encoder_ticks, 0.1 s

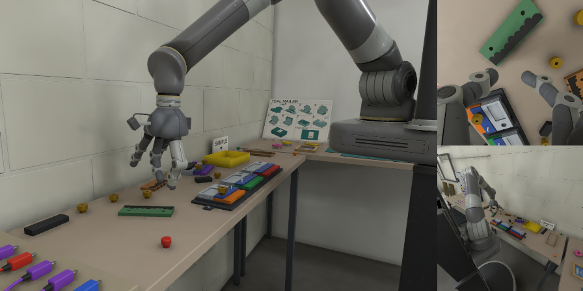R joints -71 45 -25 89 7 56 33, 436 501 881, 4 4 -100, 98 -18 3, 34, tips 0 -30 176, 30 125 157, 0 27 178, -30 125 157. Torso joints 738. Base. Camera -129 963 1085, 64 -75 -17, -76 -65 1
1243,2556,1764,3060,2133,2689,2426,34,0,-30,176,30,125,157,0,27,178,-30,125,157,738,0,0,2048

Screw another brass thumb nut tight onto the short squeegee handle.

1297,2576,1832,2999,2078,2686,2231,34,0,-30,176,30,124,157,0,27,178,-30,124,158,738,0,0,2048
